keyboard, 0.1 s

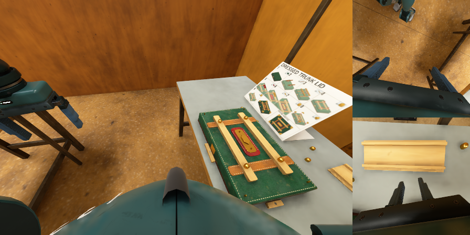R 696 463 15, 29 94 15, 47 0 -88, 36. L -330 244 200, 0 100 1, -94 0 -34, 110. Base. Head 0 45. Camera 547, 0 71 71, 100 0 0

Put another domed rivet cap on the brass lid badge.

R> d19 f4 s17 e3 l1
